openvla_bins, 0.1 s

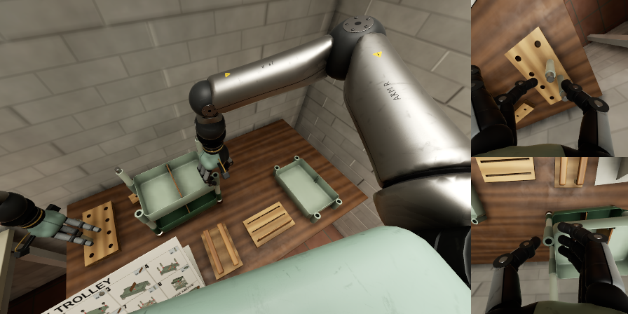R -65 61 636, -1 61 79, -86 40 -31, 28, tips 0 -24 145, 23 22 146, 0 22 147, -23 22 147. L -593 272 652, 0 61 79, -99 -11 9, 38, tips 0 29 145, 23 -102 129, 0 -27 146, -23 -101 131. Base. Camera 830, 0 -62 -79

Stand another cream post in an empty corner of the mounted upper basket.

128 128 128 128 128 128 58 128 128 128 128 128 128 128 128 128 128 128 128 128 133 135 128 128 128 61 128 124 127 128 128 128 128 134 126 128 129 129 128 128 128
